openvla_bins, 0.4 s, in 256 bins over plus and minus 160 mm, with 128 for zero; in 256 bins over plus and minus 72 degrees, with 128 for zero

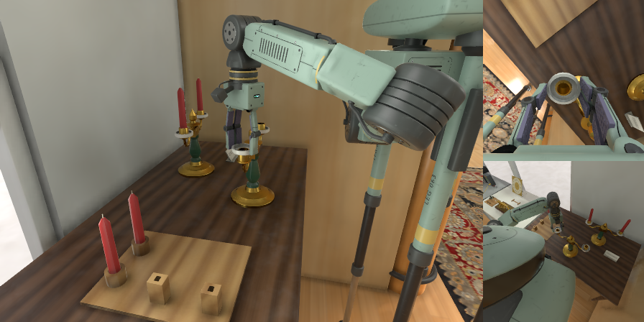R 5 -41 688, 0 92 39, -68 -28 68, 56. Base. Camera 440, 0 -92 -38

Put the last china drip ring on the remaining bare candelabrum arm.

129 136 131 128 128 128 103 128 128 128
